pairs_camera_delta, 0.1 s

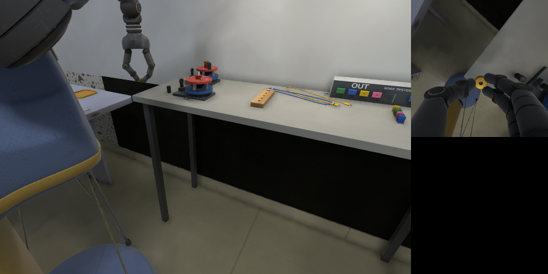R -286 -266 952, 0 88 48, 100 -5 8, 15, tips 0 -19 176, 15 19 178, -15 17 177. Base. Camera 1152, -2 -87 -48

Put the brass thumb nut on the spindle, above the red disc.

position x=+9 y=-34 z=-20 rotation rx=+0.0 ry=-0.2 rz=-0.1 grip=-14 thumb thumb_x=+0 thumb_y=+13 thumb_z=-4 index index_x=+0 index_y=-10 index_z=-4 middle middle_x=+0 middle_y=-8 middle_z=-3 | base forward=+0 left=+0 turn_left=+0.0
